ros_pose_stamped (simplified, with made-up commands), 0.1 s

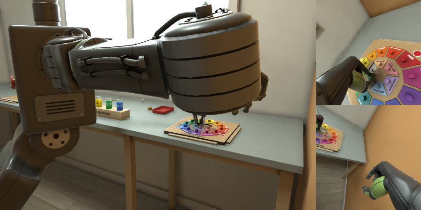R 427 -310 221, 1 0 -100, 100 0 1, 13, tips 15 27 124, 15 67 125, 7 44 74, -10 40 66, -22 39 60. L 656 121 32, 1 3 -100, -100 -6 -1, 6, tips 15 -31 125, 16 -57 126, 7 -45 63, -10 -43 56, -22 -41 51. Base. Camera -50 -714 372, 48 84 -23, 87 -50 0
right_pose: {position: {x: 0.4265, y: -0.3101, z: 0.2213}, orientation: {x: 0.706, y: 0.708, z: 0.003, w: 0.003}}
right_gripper: {position: 0.0131}
right_thumb: {thumb_x: 0.0150, thumb_y: 0.0271, thumb_z: 0.1241}
right_index: {index_x: 0.0154, index_y: 0.0667, index_z: 0.1255}
right_middle: {middle_x: 0.0067, middle_y: 0.0439, middle_z: 0.0742}
right_ring: {ring_x: -0.0098, ring_y: 0.0404, ring_z: 0.0657}
right_little: {little_x: -0.0217, little_y: 0.0385, little_z: 0.0596}
left_pose: {position: {x: 0.6557, y: 0.1213, z: 0.0315}, orientation: {x: -0.728, y: 0.686, z: 0.005, w: 0.013}}
left_gripper: {position: 0.0055}
left_thumb: {thumb_x: 0.0154, thumb_y: -0.0307, thumb_z: 0.1246}
left_index: {index_x: 0.0158, index_y: -0.0572, index_z: 0.1265}
left_middle: {middle_x: 0.0067, middle_y: -0.0452, middle_z: 0.0629}
left_ring: {ring_x: -0.0098, ring_y: -0.0428, ring_z: 0.0561}
left_little: {little_x: -0.0217, little_y: -0.0414, little_z: 0.0510}
base: {forward: 0.0000, left: 0.0000, turn_left: 0.000}

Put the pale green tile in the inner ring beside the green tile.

right_pose: {position: {x: 0.4266, y: -0.3100, z: 0.2213}, orientation: {x: 0.706, y: 0.708, z: 0.002, w: 0.004}}
right_gripper: {position: 0.0128}
right_thumb: {thumb_x: 0.0152, thumb_y: 0.0270, thumb_z: 0.1241}
right_index: {index_x: 0.0152, index_y: 0.0663, index_z: 0.1251}
right_middle: {middle_x: 0.0066, middle_y: 0.0440, middle_z: 0.0743}
right_ring: {ring_x: -0.0098, ring_y: 0.0404, ring_z: 0.0655}
right_little: {little_x: -0.0213, little_y: 0.0384, little_z: 0.0591}
left_pose: {position: {x: 0.6516, y: 0.1298, z: 0.0562}, orientation: {x: -0.722, y: 0.692, z: 0.001, w: 0.011}}
left_gripper: {position: 0.0150}
left_thumb: {thumb_x: 0.0154, thumb_y: -0.0267, thumb_z: 0.1246}
left_index: {index_x: 0.0148, index_y: -0.0662, index_z: 0.1255}
left_middle: {middle_x: 0.0067, middle_y: -0.0462, middle_z: 0.0668}
left_ring: {ring_x: -0.0098, ring_y: -0.0428, ring_z: 0.0601}
left_little: {little_x: -0.0207, little_y: -0.0384, little_z: 0.0540}
